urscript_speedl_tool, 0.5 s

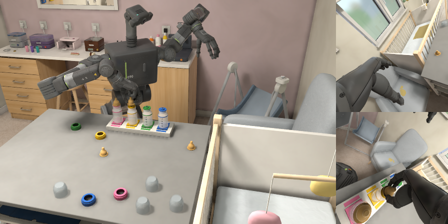R -203 683 1401, 0 100 0, 97 0 26, 23, tips 15 26 124, 24 65 125, 6 64 126, -10 42 56, -22 41 51. L 191 502 1555, 11 98 -14, -61 17 77, 96, tips 15 12 123, 21 -106 124, 4 -106 125, -13 -107 122, -28 -104 102. Base. Camera 848, -1 47 88, 100 2 0

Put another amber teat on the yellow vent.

speedl(in_tool([0.002, 0.002, 0.024, 0.00, 0.00, 0.00]), a=5) # right
rq_move(233) # right
set_thumb([0.000, 0.000, 0.000]) # right
set_index([0.000, 0.000, 0.000]) # right
set_middle([0.000, 0.000, 0.000]) # right
set_ring([0.000, 0.000, 0.000]) # right
set_little([0.000, 0.000, 0.000]) # right
speedl(in_tool([0.000, 0.000, 0.000, 0.00, 0.00, 0.00]), a=5) # left
rq_move(0) # left
set_thumb([0.000, 0.000, 0.000]) # left
set_index([0.000, 0.000, 0.000]) # left
set_middle([0.000, 0.000, 0.000]) # left
set_ring([0.000, 0.000, 0.000]) # left
set_little([0.000, 0.000, 0.000]) # left
set_base([0.000, 0.000, 0.000])
